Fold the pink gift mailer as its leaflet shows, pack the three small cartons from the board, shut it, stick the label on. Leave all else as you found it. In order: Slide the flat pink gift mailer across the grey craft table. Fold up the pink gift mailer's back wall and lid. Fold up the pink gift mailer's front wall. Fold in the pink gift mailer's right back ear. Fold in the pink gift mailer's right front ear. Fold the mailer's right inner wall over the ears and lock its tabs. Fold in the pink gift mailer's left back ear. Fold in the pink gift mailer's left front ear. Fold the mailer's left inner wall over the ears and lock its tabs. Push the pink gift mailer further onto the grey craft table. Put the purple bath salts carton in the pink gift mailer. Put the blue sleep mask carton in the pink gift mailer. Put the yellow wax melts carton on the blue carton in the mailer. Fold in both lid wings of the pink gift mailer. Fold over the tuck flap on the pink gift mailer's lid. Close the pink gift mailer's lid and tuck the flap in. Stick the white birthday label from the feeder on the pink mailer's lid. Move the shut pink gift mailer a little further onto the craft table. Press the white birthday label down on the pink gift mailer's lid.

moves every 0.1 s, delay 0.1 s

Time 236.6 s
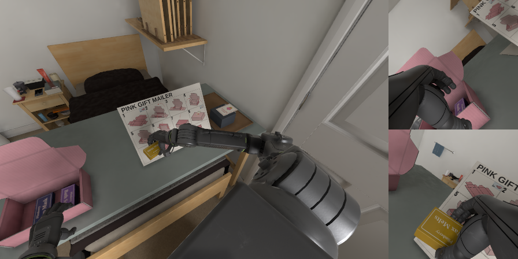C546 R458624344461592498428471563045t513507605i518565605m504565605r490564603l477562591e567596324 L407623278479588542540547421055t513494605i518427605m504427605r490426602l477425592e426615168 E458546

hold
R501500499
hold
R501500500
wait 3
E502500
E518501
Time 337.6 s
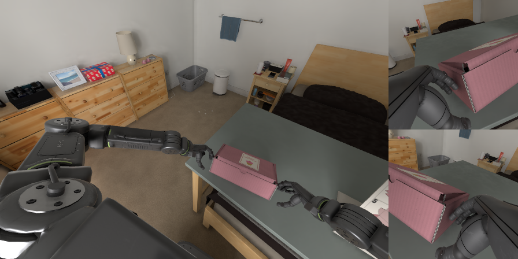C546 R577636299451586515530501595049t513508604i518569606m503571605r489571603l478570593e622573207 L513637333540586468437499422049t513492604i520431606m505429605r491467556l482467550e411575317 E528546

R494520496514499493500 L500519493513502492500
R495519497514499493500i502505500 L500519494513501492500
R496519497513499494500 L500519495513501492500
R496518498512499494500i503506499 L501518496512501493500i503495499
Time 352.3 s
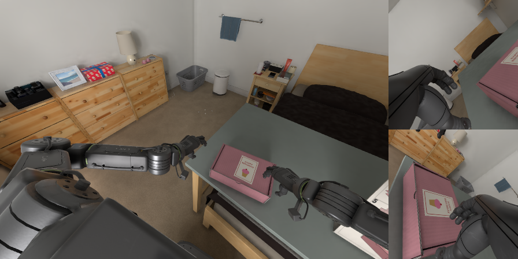C546 R570626305503599517469485594050t513508604i518571606m503571606r489571603l477571593e622571219 L504620338532588534440547435050t513492604i520429605m505429605r491467556l482467550e401581305 E528546

R518492484513520503500e499504469
R518492485513519503500e498504470
R518492485513519503500e498503472
R518492485513520503500
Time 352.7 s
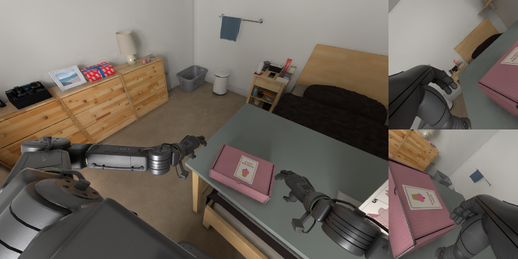C546 R576624301504595530491470595050t513508604i518571606m503571606r489571603l477571593e622573207 L504620338532588535440547435050t513492604i520429605m505429605r491467556l482467550e401582305 E528546

R518492485513520503500
R517491486513519503500
R512494490509513503500
hold
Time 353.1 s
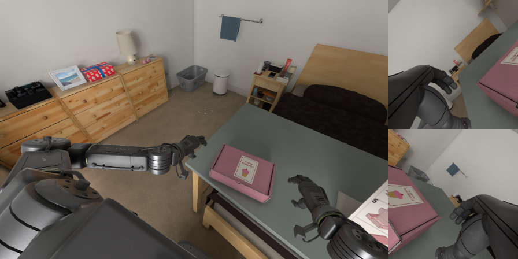C546 R583621297509590542514457589050t513508604i518571606m503571606r489571603l477571593e621574199 L504620338532588535440547435050t513492604i520429605m505429605r491467556l482467550e401581305 E528546

R502499498502503500500
hold
hold
R499499499500500500500
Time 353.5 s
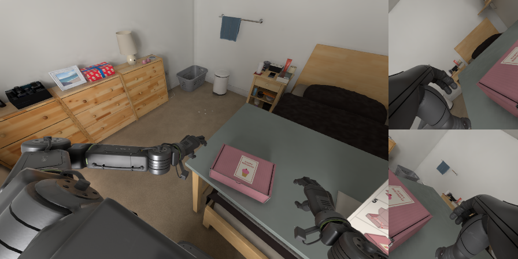C546 R584620296511588546520453586050t513508604i518571606m503571606r489571603l477571593e621574198 L504620339532588535440547435050t513492604i520429605m505429605r491467556l482467550e401581305 E528546

hold
hold
hold
hold
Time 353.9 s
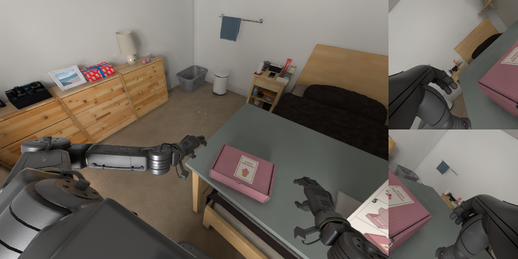C546 R584620296511588546520453586050t513508604i518571606m503571606r489571603l477571593e621574198 L504620339532588535440547435050t513492604i520429605m505429605r491467556l482467550e401582305 E528546

hold
hold
hold
hold
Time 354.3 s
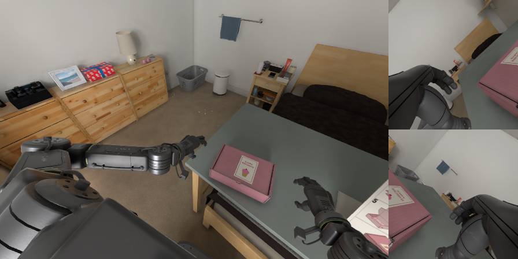C546 R584620296511588545520453586050t513508604i518571606m503571606r489571603l477571593e621574198 L504620339532588535440547435050t513492604i520429605m505429605r491467556l482467550e401581305 E528546

done
